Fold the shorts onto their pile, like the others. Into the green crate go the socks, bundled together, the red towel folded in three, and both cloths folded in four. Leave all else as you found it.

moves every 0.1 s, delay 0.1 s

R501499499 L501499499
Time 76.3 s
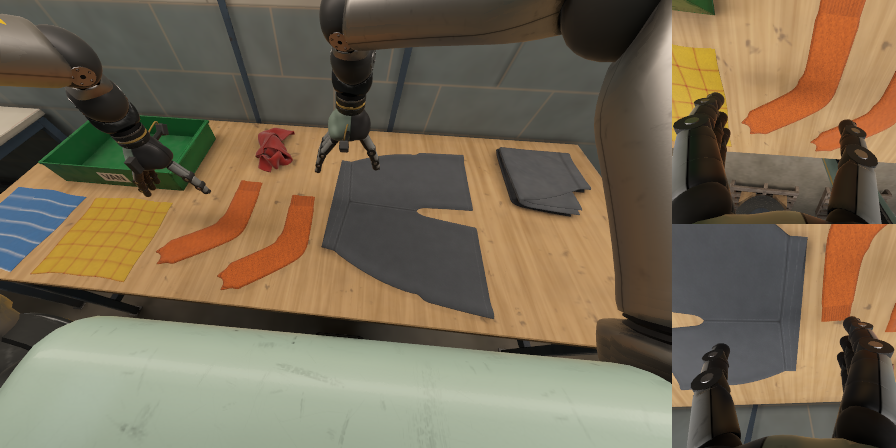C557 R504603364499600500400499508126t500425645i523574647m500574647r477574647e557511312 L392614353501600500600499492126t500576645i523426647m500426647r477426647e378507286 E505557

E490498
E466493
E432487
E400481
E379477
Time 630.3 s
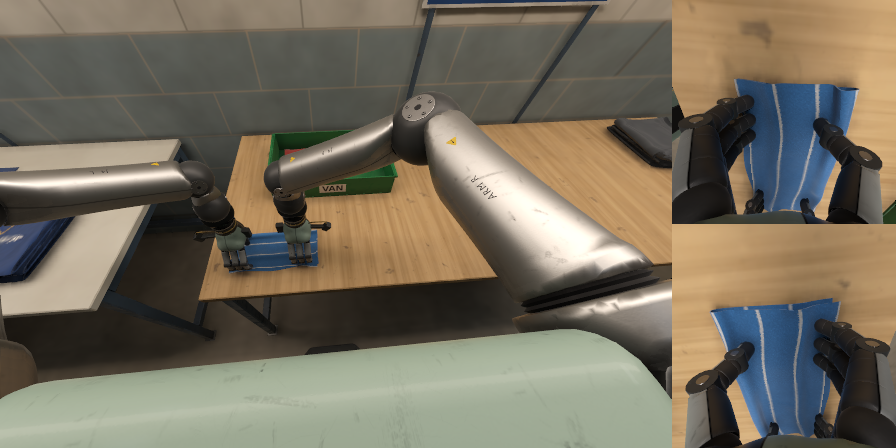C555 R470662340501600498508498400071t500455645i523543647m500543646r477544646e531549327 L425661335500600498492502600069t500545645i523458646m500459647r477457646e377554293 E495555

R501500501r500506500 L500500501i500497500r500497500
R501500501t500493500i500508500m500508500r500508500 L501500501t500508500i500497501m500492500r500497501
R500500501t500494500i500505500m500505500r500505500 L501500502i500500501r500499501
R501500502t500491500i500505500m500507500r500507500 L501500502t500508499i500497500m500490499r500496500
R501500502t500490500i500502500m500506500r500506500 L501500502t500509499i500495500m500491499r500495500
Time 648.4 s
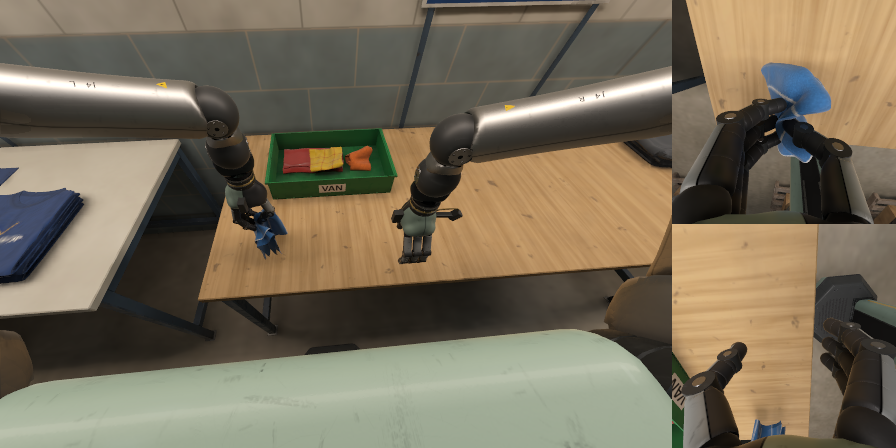C555 R543631329500600500508500400089t500446645i523552647m500552647r477552647e606525311 L444626342495600500600505508002t500507642i523493645m500488647r477493645e393525302 E495555

hold
hold
hold
hold
hold
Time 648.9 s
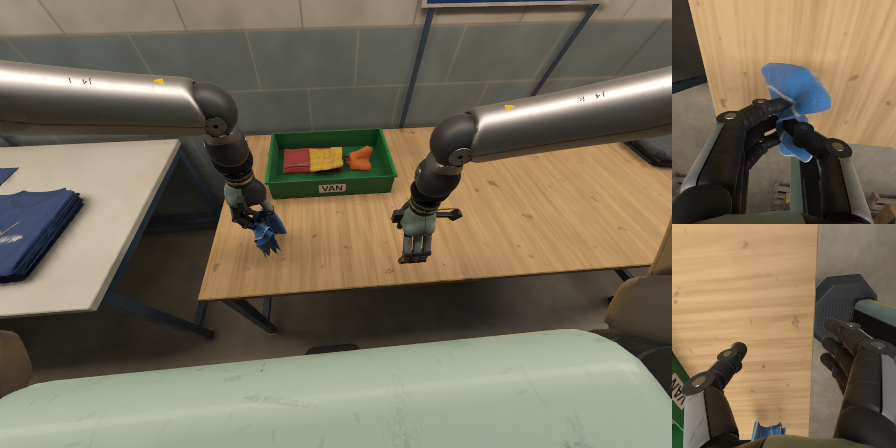C555 R543631329500600500508500400089t500446645i523552647m500552647r477552647e606525311 L444625342495600500600505508002t500507642i523493645m500488647r477493645e393525302 E495555

hold
hold
hold
L501499498
hold
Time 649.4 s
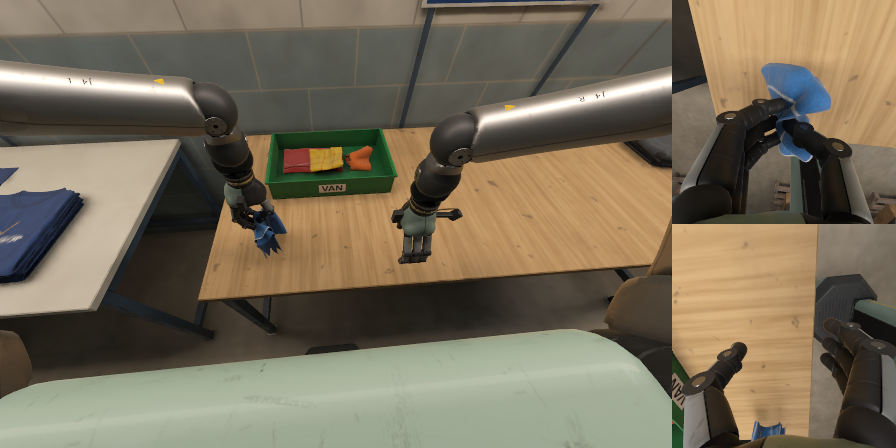C555 R543631329500600500508500400089t500446645i523552647m500552647r477552647e606525311 L444625342495600500600505508002t500507642i523493645m500488647r477493645e393525302 E495555

L500499499
hold
hold
hold
hold
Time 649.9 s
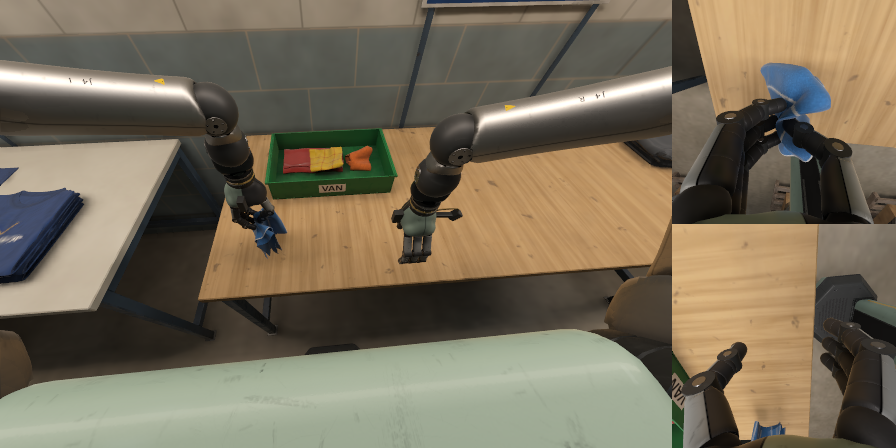C555 R543631329500600500508500400089t500446645i523552647m500552647r477552647e606525311 L444625342495600500600505508002t500507642i523493645m500488647r477493645e393525302 E495555

hold
hold
hold
hold
L501498501500497499500
L502497504501494499500
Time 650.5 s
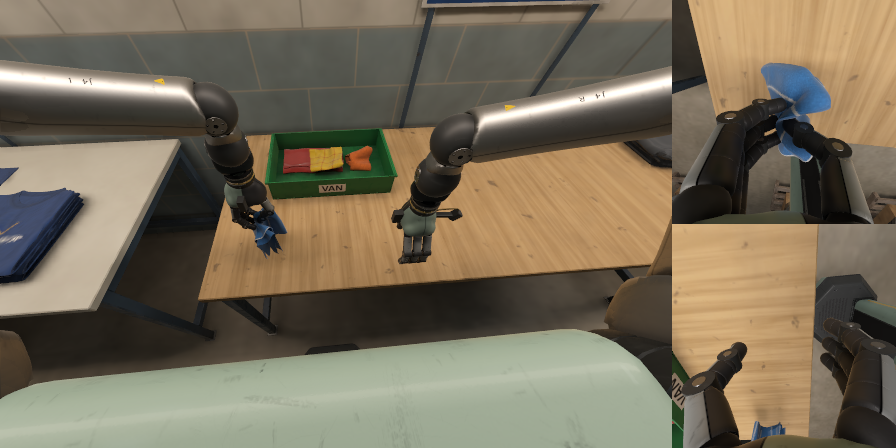C555 R543631329500600500508500400089t500446645i523552647m500552647r477552647e606525311 L444625342495600500600505508002t500507642i523493645m500488647r477493645e393525302 E495555

L503496507502490499500
L505494510503487498500m500507498
L506493511503486497500
L505493511503487498500
L505493511503487498500
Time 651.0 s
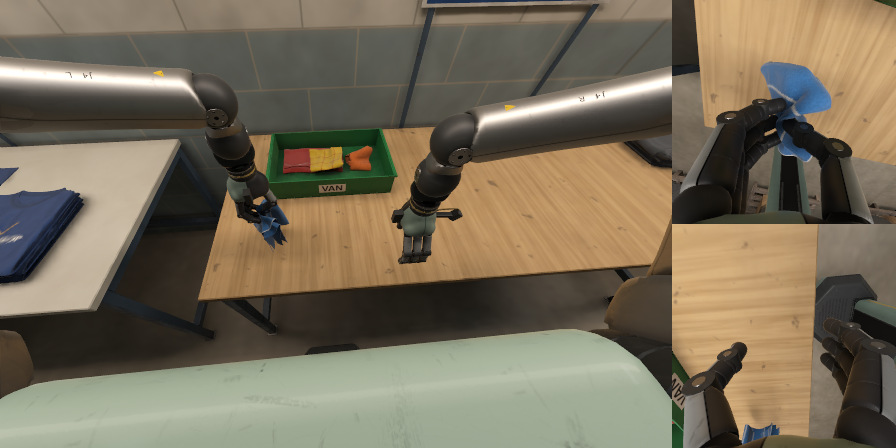C555 R543631329500600500508500400089t500446645i523552647m500552647r477552647e606525311 L446623347498600503596501527002t500507642i523493645m500488647r477493645e393525302 E495555

L506493511503486498500t500494498
L506493511503486497500
L505493511503487497500
L504493510503487498500i500502500r500502500
L505493511504486498500
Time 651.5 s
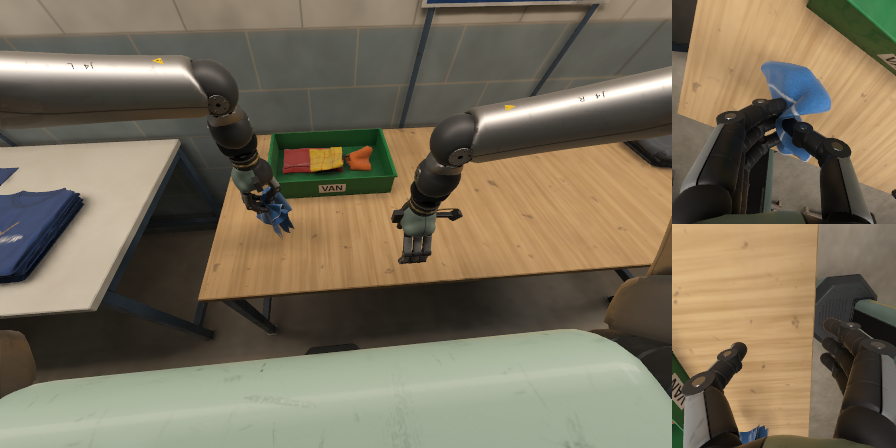C555 R543631329500600500508500400089t500446645i523552647m500552647r477552647e606525311 L449619354502600507586495551002t500507643i523494645m500488647r477493645e394526303 E495555

L506493511504486498500i500502499m500508497e506498503
L506493510503486498500r500502499e509493503
L505493511503486497500e509490502
L505493511503487497500
L505493511503487498500t500494498
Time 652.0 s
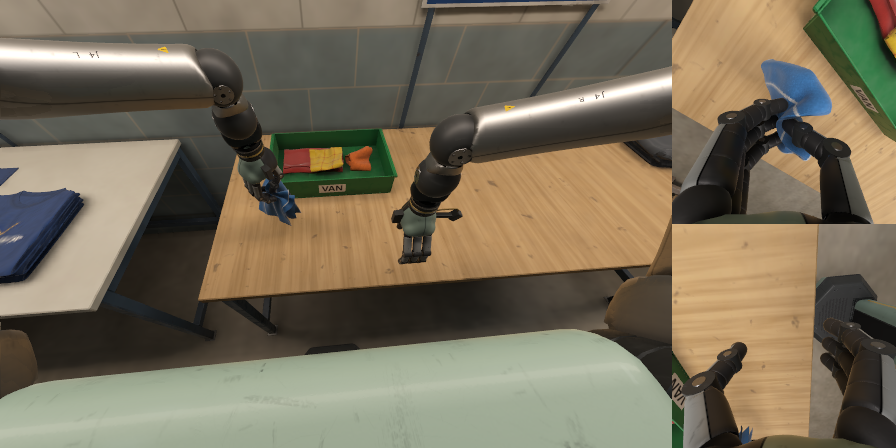C555 R543632329500600500508500400089t500446645i523552647m500552647r477552647e606525311 L452616361503599514569488571001t500507643i523495645m500488647r477494645e397523304 E495555

L505493510503486498500
L505493510503486498500
L505493511503487498500
L506493511503486497500i500501500
L506493510503486497500t500494497m500509497
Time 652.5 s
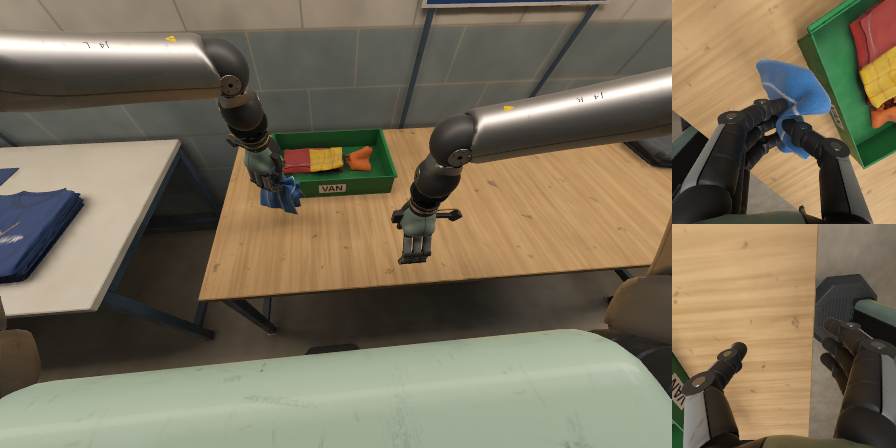C555 R543632329500600500508500400089t500446645i523552647m500552647r477552647e606525311 L455613367502598519548482586001t500506643i523495644m500487647r477494645e400523306 E495555

L505494510503487498500
L506493511504487498500r500502500
L506493511504486498500
L505493511503486498500
L505493511503486498500
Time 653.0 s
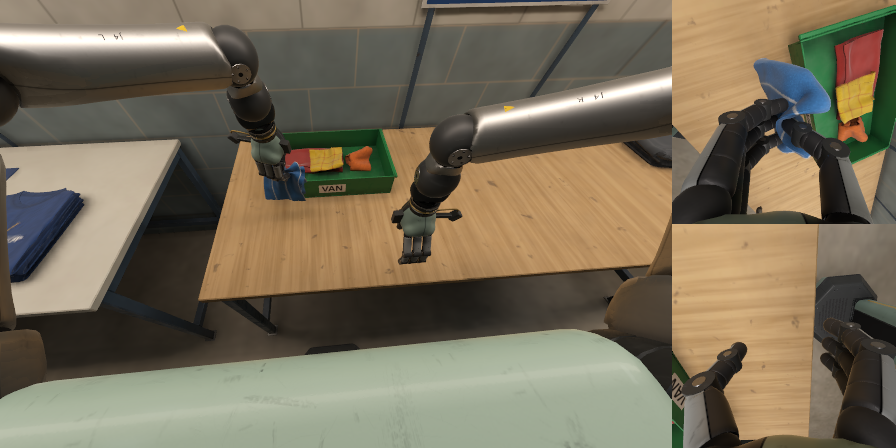C555 R543632329500600500508500400089t500446645i523552647m500552647r477552647e606525311 L459610374501597525523475594001t500506643i523495645m500487648r477495645e404524308 E495555

L506493511503486497500i500501500e514494503
L506493511503487497500e516489502
L504492510503488498500
L503494507503490499500
L502497504502494499500
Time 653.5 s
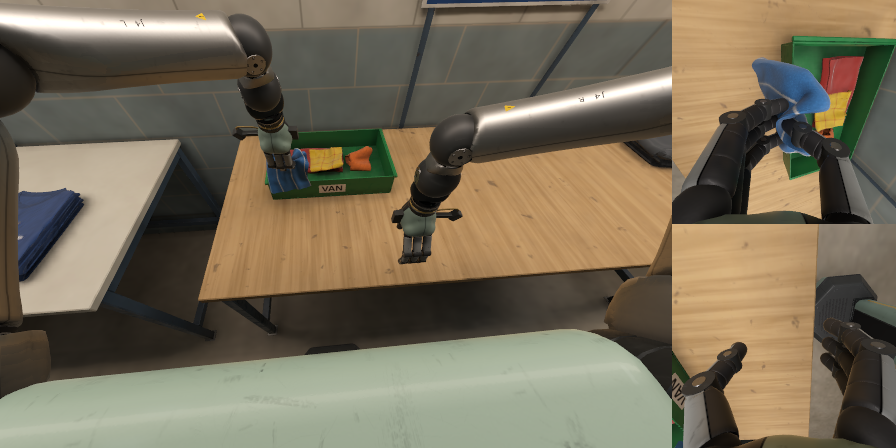C555 R543632329500600500508500400089t500446645i523552647m500552647r477552647e606525311 L462606381498595530498470595001t500506643i523496645m500487648r477496645e411520309 E495555

L501498501501497499500
hold
hold
hold
L499499499
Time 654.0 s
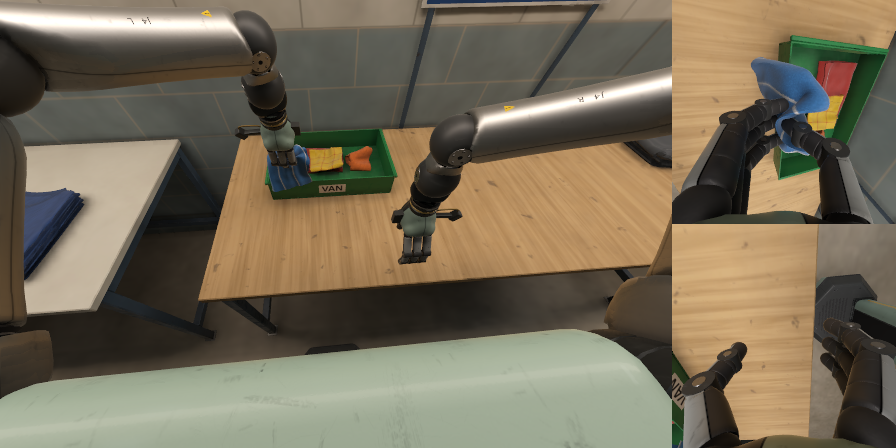C555 R543632329500600500508500400089t500446645i523552647m500552647r477552647e606525311 L462606382497595531492469595001t500506643i523496645m500487648r477496645e412521310 E495555

hold
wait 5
B502500500
B507500500
B515500500
B524500500
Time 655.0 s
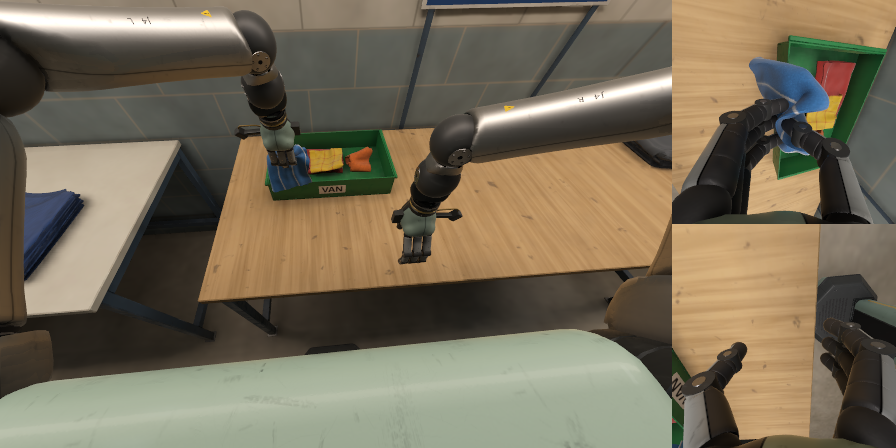C555 R543631330500600500508500400089t500446645i523552647m500552647r477552647e606526311 L462605383497595531492468595001t500506643i523496645m500487648r477496645e412521310 E495555

L499502502499500500500 B532499501
B539499501
B544499501
B547500500
B550499500
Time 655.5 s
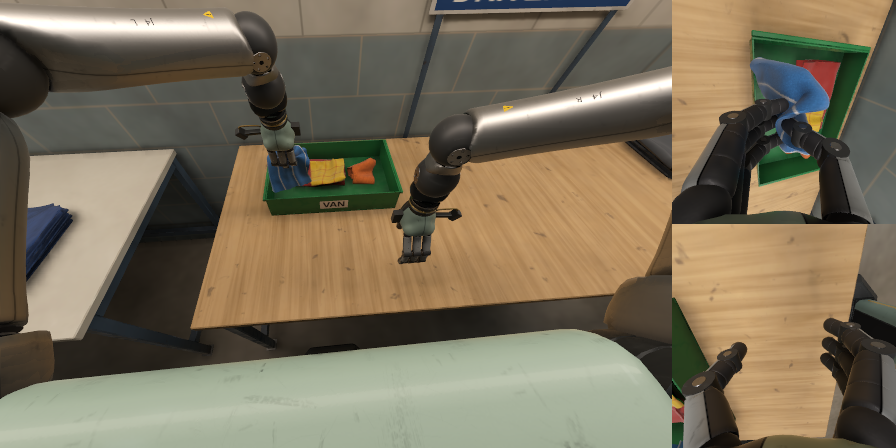C555 R543632330500600500508500400089t500446645i523552647m500552647r477552647e606526308 L462606382497595530492469595001t500506643i523496645m500487648r477496645e413521307 E495555

L499498498 B552499501
B551499501
B550500501
B546499500
B541499500
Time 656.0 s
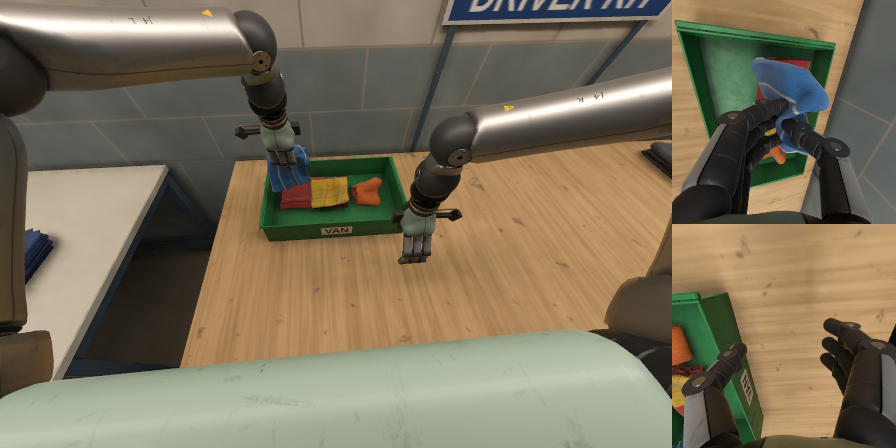C555 R543632329500600500508500400089t500446645i523552647m500552647r477552647e606525308 L462606382497595530492469595001t500506643i523496645m500487648r477496645e413521307 E495555

B534500501
B527500501
B519499500
B512500500
hold
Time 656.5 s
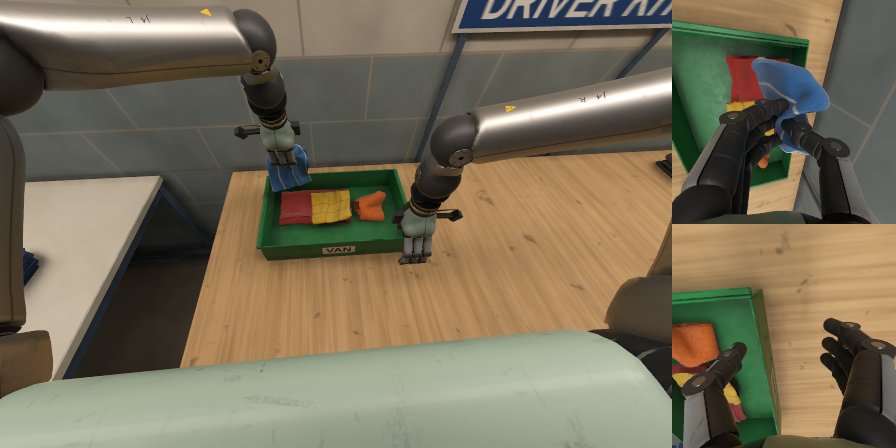C555 R543632328500600500508500400089t500446645i523552647m500552647r477552647e606525309 L462606382497595530492469595001t500506643i523496645m500487648r477496645e412520308 E495555

hold
hold
hold
hold
hold
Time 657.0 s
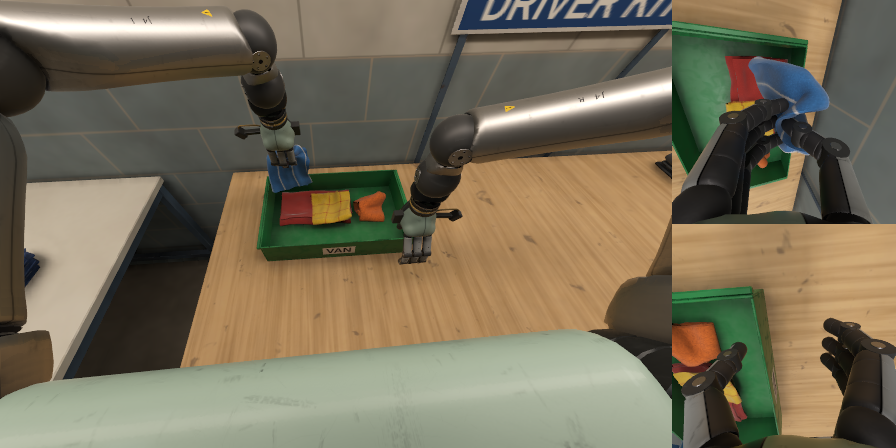C555 R543632329500600500508500400089t500446645i523552647m500552647r477552647e606525311 L462605382497595531492469595001t500506643i523496645m500487648r477496645e412521310 E495555

hold
hold
hold
hold
hold
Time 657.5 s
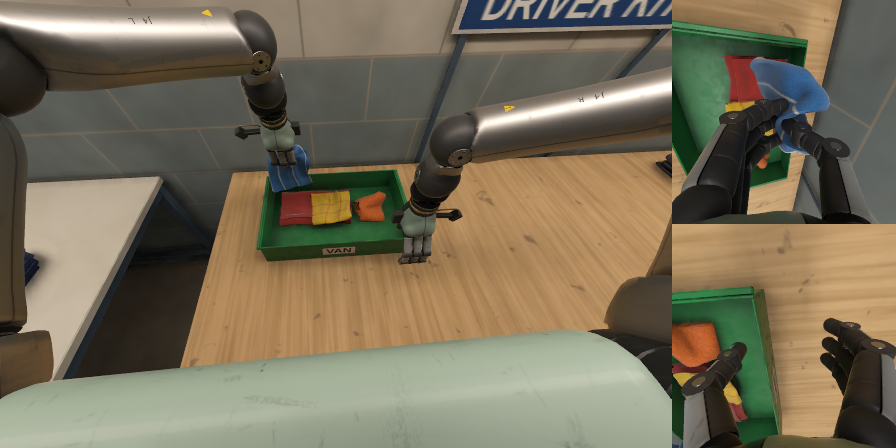C555 R543632329500600500508500400089t500446645i523552647m500552647r477552647e606525311 L462605382497595531492469595001t500506643i523496645m500487648r477496645e412521310 E495555

hold
hold
hold
hold
hold
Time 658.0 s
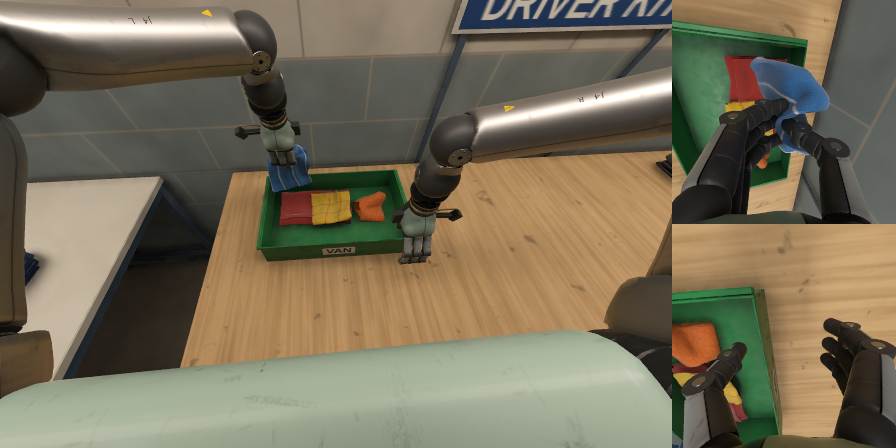C555 R543632329500600500508500400089t500446645i523552647m500552647r477552647e606525311 L462606382497595531492469595001t500506643i523496645m500487648r477496645e412521310 E495555

hold
hold
L499502499
L500506499501500500500
L500511499
L500515500501500500500
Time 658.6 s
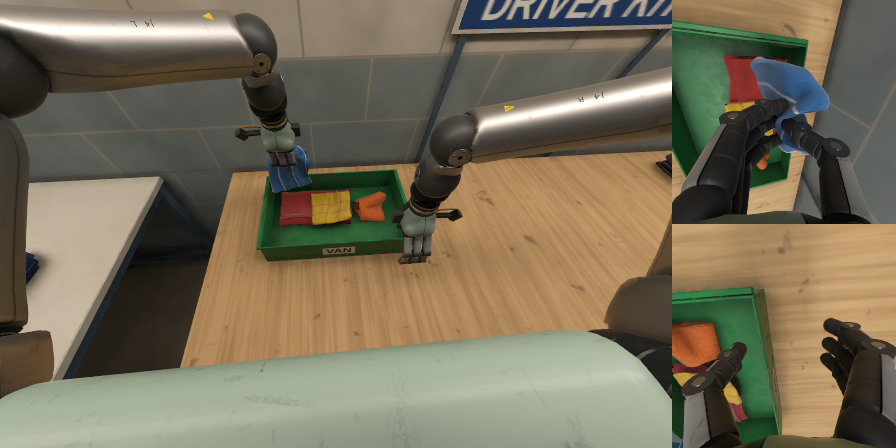C555 R543632329500600500508500400089t500446645i523552647m500552647r477552647e606525311 L462607382497595531492469595001t500506643i523496645m500487648r477496645e412521310 E495555

L499517501502501500500
L499517502
L499516502502500500500
L500516503502500500500
L499514505503500500500
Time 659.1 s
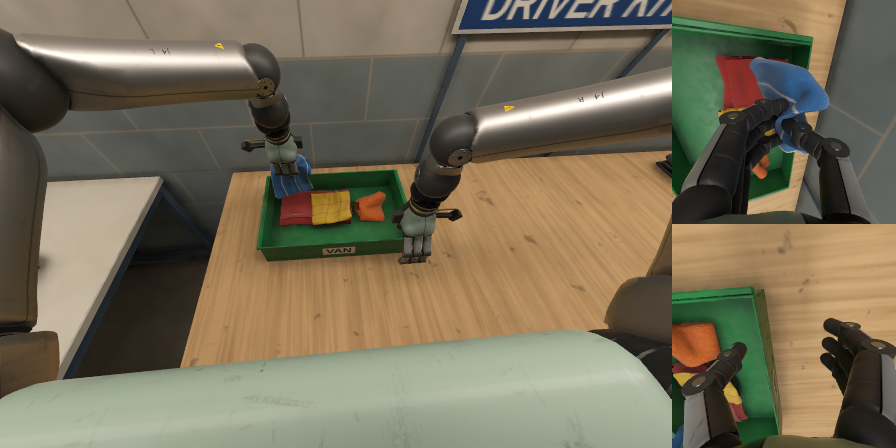C555 R543632329500600500508500400089t500446645i523552647m500552647r477552647e606525311 L462616384497594533492466594001t500506643i523496645m500487648r477496645e412527312 E495555

L499514507504500500500
L498512509504500500500
L499512510503500500500
L499511511504500500500
L499511512504500500500
